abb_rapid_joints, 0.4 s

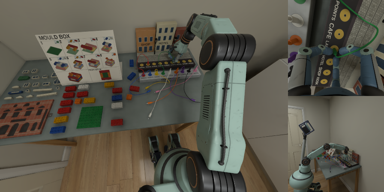R joints 14 41 55 17 72 -7, 625 -90 54, 7 23 -97, 98 -21 3, 19, tips 0 -18 132, 16 8 132, -15 9 132. Torso joints 139. Base. Camera 51 202 552, 49 -6 -87, -12 -99 0
MoveAbsJ [13.7,40.8,55.3,17.3,72.2,-6.8], vmax, fine, tool0;
g_MoveTo 19.1;
Set_thumb [0.0,-17.7,132.4];
Set_index [15.6,8.4,132.5];
Set_middle [-15.0,8.6,132.5];
Set_torso [139.4];
Set_base [0.0,0.0,0.0];

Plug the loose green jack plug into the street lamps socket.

MoveAbsJ [8.4,42.0,50.2,1.8,76.4,3.2], vmax, fine, tool0;
g_MoveTo 18.9;
Set_thumb [0.0,-17.2,132.6];
Set_index [15.8,8.3,132.7];
Set_middle [-15.6,8.4,132.4];
Set_base [0.0,0.1,0.0];
